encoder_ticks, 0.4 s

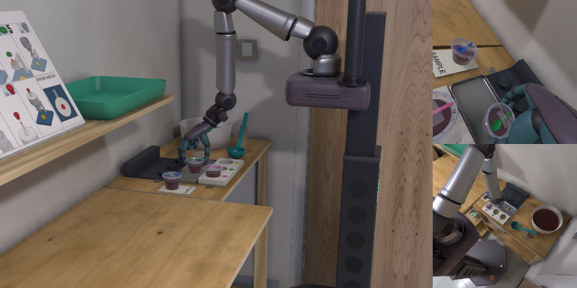R joints -4 66 -2 113 -27 -37 3, 477 79 50, 0 0 -100, 89 46 0, 61, tips 15 9 124, 24 85 125, 6 85 126, -10 40 64, -21 39 57. Torso joints 856. Base. Camera -175 1931 644, 29 -92 -26, -96 -30 0
1999,2801,2024,3338,1743,1622,2088,61,15,9,124,24,85,125,6,85,126,-10,40,64,-21,39,57,856,0,0,2048

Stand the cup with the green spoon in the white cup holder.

2004,2762,2026,3365,1733,1634,2093,45,15,16,124,23,81,125,6,80,125,-10,40,60,-21,39,54,856,0,0,2048
